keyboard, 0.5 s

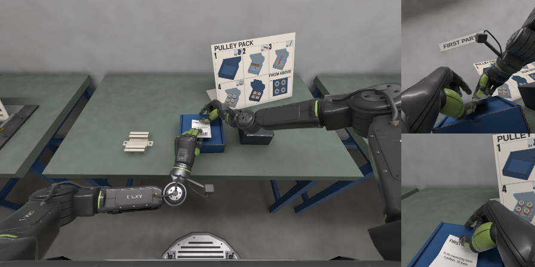R 6 503 493, -73 67 13, 1 -18 98, 9, tips 15 29 125, 16 62 125, 7 44 74, -10 40 66, -22 39 59. L -1 482 371, 39 41 82, 12 86 -49, 8, tips 13 -30 125, 16 -62 125, 6 -43 74, -10 -40 66, -22 -39 60. Base. Head 0 52. Camera 580, 0 78 62, 100 0 0

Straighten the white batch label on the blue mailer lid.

R> z3 thumb -1 1 -1 L> r1 s3 x2 thumb 0 -1 0
